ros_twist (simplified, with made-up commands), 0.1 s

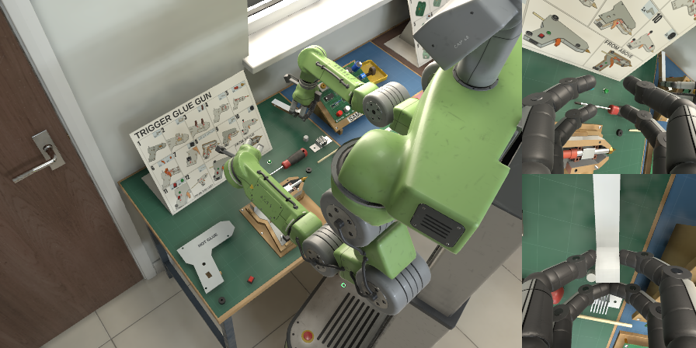R 532 -332 823, 7 0 -100, 2 -100 0, 17, tips 19 -17 145, 18 16 145, -18 5 141, -18 -5 141. L 527 -20 903, 43 -58 -70, -2 -77 63, 28, tips 18 22 147, 18 -22 146, -18 -21 146, -18 21 146. Base. Camera -36 635 2009, 36 -46 -81, -79 -61 0

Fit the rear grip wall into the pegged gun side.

right_twist: {linear: {x: -0.006, y: 0.005, z: 0.124}, angular: {x: 0.00, y: 0.00, z: 0.00}}
right_gripper: {position: 0.002}
right_thumb: {thumb_x: 0.000, thumb_y: 0.000, thumb_z: 0.000}
right_index: {index_x: 0.000, index_y: 0.000, index_z: 0.000}
right_middle: {middle_x: 0.000, middle_y: 0.000, middle_z: 0.000}
right_ring: {ring_x: 0.000, ring_y: 0.000, ring_z: 0.000}
left_twist: {linear: {x: 0.000, y: 0.000, z: 0.000}, angular: {x: 0.00, y: 0.00, z: 0.00}}
left_gripper: {position: 0.028}
left_thumb: {thumb_x: 0.000, thumb_y: 0.000, thumb_z: 0.000}
left_index: {index_x: 0.000, index_y: 0.000, index_z: 0.000}
left_middle: {middle_x: 0.000, middle_y: 0.000, middle_z: 0.000}
left_ring: {ring_x: 0.000, ring_y: 0.000, ring_z: 0.000}
cmd_vel: {linear: {x: 0.000, y: 0.000}, angular: {z: 0.00}}
